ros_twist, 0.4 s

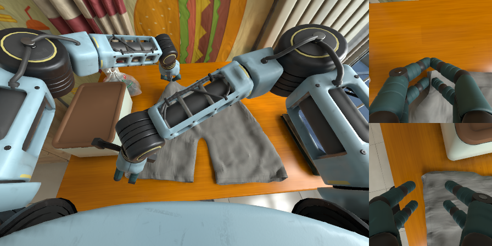R 240 164 115, 4 40 -92, 99 -14 -1, 45, tips 19 -31 131, 19 30 131, -19 30 131, -19 -30 131. L 664 63 92, 50 0 -87, -1 -100 0, 0, tips 19 4 131, 19 -5 132, -19 -9 131, -19 8 130. Base. Head 0 58. Camera 123 1 534, 53 0 -85, 0 -100 0

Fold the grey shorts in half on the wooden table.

right_twist: {linear: {x: -0.002, y: 0.043, z: -0.048}, angular: {x: 0.03, y: -0.03, z: 0.20}}
right_gripper: {position: 0.052}
right_thumb: {thumb_x: 0.000, thumb_y: -0.005, thumb_z: 0.000}
right_index: {index_x: 0.000, index_y: 0.006, index_z: 0.000}
right_middle: {middle_x: 0.000, middle_y: 0.009, middle_z: 0.000}
right_ring: {ring_x: 0.000, ring_y: -0.006, ring_z: 0.000}
left_twist: {linear: {x: 0.000, y: 0.001, z: 0.000}, angular: {x: 0.00, y: 0.00, z: 0.00}}
left_gripper: {position: 0.000}
left_thumb: {thumb_x: 0.000, thumb_y: 0.000, thumb_z: 0.000}
left_index: {index_x: 0.000, index_y: 0.000, index_z: 0.000}
left_middle: {middle_x: 0.000, middle_y: 0.000, middle_z: 0.000}
left_ring: {ring_x: 0.000, ring_y: 0.000, ring_z: 0.000}
cmd_vel: {linear: {x: 0.000, y: 0.000}, angular: {z: 0.000}}
head: {pan: 0.00, tilt: 0.00}
